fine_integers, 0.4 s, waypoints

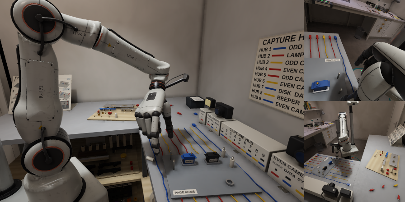R 360 -216 98, 2 -27 -96, -97 -24 5, 70, tips 22 5 177, 22 130 178, 9 62 106, -14 57 94, -30 55 84. Base. Camera -17 -500 380, 71 65 -27, 67 -74 0
36031,-21595,9837,23128,-17906,2763,6959,2155,492,17688,2183,12953,17815,896,6209,10553,-1390,5677,9361,-3013,5533,8446,0,0,0

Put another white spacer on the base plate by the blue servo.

36222,-17350,5405,21206,-17892,5187,4475,2157,2044,17491,2088,10841,17015,898,6213,10548,-1400,5686,9303,-2983,5528,8463,-2,-4,-2
